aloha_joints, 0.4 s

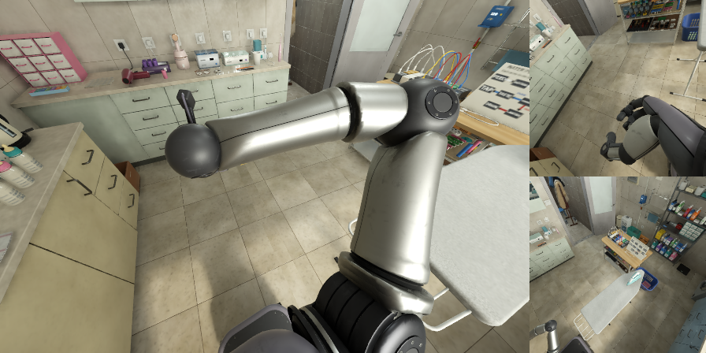R joints 141 40 69 125 86 84 20, 475 -58 1102, 79 39 -48, 6 -82 -57, 14, tips 14 21 91, 14 58 92, 5 37 62, -8 34 55. Torso joints 713. Base. Head -28 48. Camera 123 -38 1384, 59 -31 -74, -47 -88 0
[2.469, 0.692, 1.202, 2.184, 1.494, 1.468, 0.352, 0.17, 0.014, 0.021, 0.091, 0.014, 0.058, 0.092, 0.005, 0.037, 0.062, -0.008, 0.034, 0.055, 0.713, 0.000, 0.000, 0.000, -0.488, 0.836]

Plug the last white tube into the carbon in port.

[2.463, 0.690, 1.198, 2.176, 1.490, 1.464, 0.347, 0.17, 0.014, 0.021, 0.091, 0.014, 0.057, 0.091, 0.005, 0.037, 0.062, -0.008, 0.034, 0.055, 0.713, 0.013, 0.001, -0.015, -0.486, 0.836]
